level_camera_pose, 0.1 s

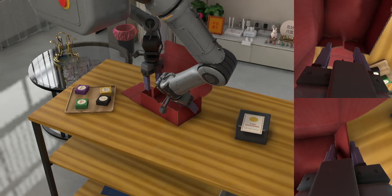R 151 892 1282, 51 80 31, 68 -16 -71, 38. L -9 852 1426, 1 100 0, -73 0 -68, 60. Base. Camera 933, -2 54 84, 100 4 0
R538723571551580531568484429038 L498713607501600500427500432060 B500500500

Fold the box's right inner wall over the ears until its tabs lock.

R540724568554580527567479429017 L497716606500600500427500431062
